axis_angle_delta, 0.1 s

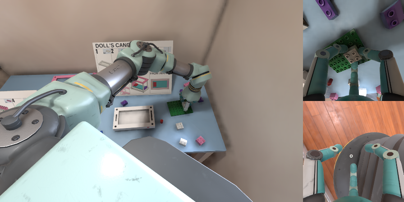R -92 -237 426, -54 12 -83, 22 97 -1, 60, tips 0 -38 147, 33 19 147, -33 19 147. L 568 133 804, 1 7 -100, 67 -74 -5, 30, tips 0 21 144, 23 -10 146, -22 -9 145. Base. Head 34 54. Camera 86 40 1459, 49 33 -81, 56 -83 0

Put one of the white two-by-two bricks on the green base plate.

right position: -0.1 0.0 0.0; rotation: 0.64 -0.74 -0.21 0.1; gripper: 6.0; thumb: 0.0 0.0 0.0; index: 0.0 0.0 0.0; middle: 0.0 0.0 0.0
left position: -0.1 0.1 0.0; rotation: 0.90 0.14 -0.42 0.1; gripper: 3.5; thumb: 0.0 0.2 0.0; index: 0.1 -0.1 0.0; middle: -0.1 -0.1 0.0
base: 0.0 0.0 0.0
